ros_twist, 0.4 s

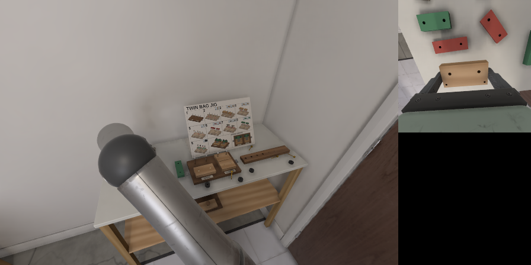R 579 264 84, 0 0 -100, -6 -100 0, 103. Base. Camera 16 123 677, 77 -25 -59, -31 -95 0

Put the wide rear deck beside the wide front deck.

twist: {linear: {x: 0.007, y: -0.210, z: 0.056}, angular: {x: 0.00, y: 0.00, z: 0.02}}
gripper: {position: 0.092}
cmd_vel: {linear: {x: 0.000, y: 0.000}, angular: {z: 0.000}}
